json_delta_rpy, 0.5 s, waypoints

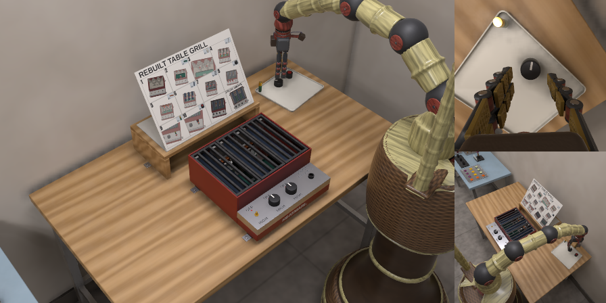R 794 -183 85, 0 1 -100, 69 -72 -1, 53. Base. Camera -339 1401 1503, 48 -53 -70, -74 -67 0

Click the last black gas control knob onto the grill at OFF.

{"arm": {"position": {"x": 0.8, "y": -0.2, "z": -53.5}}, "base": {"forward": 0.0, "left": 0.1, "turn_left": 0.0}}
